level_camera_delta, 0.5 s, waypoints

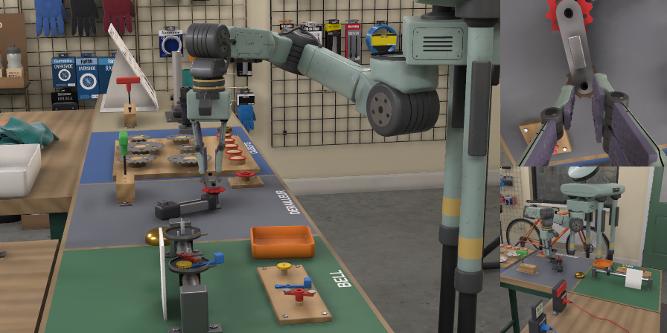R -85 381 1638, 0 100 0, -100 0 7, 18. Base. Camera 452, 0 23 97, 100 1 0

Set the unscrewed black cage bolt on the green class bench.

R499507500500500500500 B500500500
